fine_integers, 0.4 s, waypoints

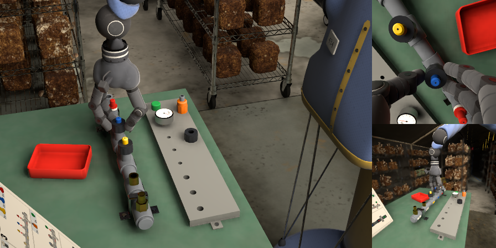R 708 -36 85, 1 1 -100, 82 -57 1, 27, tips 0 -25 177, 15 24 179, -15 24 179. Camera 832 1075 862, -21 -79 -58, -97 25 1
70824,-3563,8495,-27825,-14576,-211,2698,0,-2514,17698,1517,2433,17900,-1517,2435,17910

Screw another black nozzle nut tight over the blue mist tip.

70989,-3511,8466,-31262,-2455,-88,951,0,-196,16555,1517,618,17101,-1517,603,17097
